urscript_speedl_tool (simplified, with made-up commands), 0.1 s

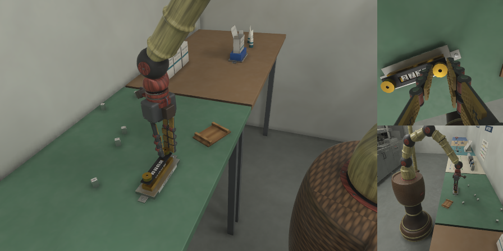R -109 545 679, 0 100 -1, 66 1 75, 25. Base. Camera 618, -4 57 82, 100 7 0

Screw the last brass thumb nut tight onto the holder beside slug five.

speedl(in_tool([0.003, 0.000, 0.016, 0.00, 0.00, 0.00]), a=5)
rq_move(216)
set_base([0.000, 0.000, 0.00])
